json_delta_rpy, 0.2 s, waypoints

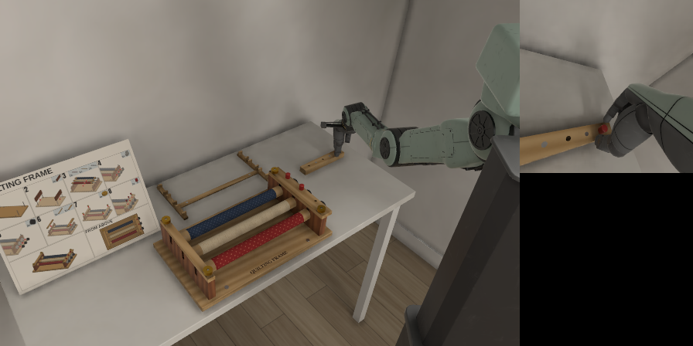R 822 173 863, 0 0 -100, 100 1 0, 16, tips 20 32 149, 20 81 150, 8 53 89, -13 49 80. Base. Camera -599 397 1871, 77 4 -63, 8 -100 4

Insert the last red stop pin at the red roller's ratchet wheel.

{"arm": {"position": {"x": 0.4, "y": 0.2, "z": -0.2}, "rotation": {"roll": -0.4, "pitch": 0.0, "yaw": 0.0}, "thumb": {"thumb_x": 0.0, "thumb_y": -0.3, "thumb_z": 0.0}, "index": {"index_x": -0.1, "index_y": 0.1, "index_z": 0.1}, "middle": {"middle_x": -0.1, "middle_y": -0.6, "middle_z": 0.0}, "ring": {"ring_x": 0.0, "ring_y": 0.0, "ring_z": 0.1}}}
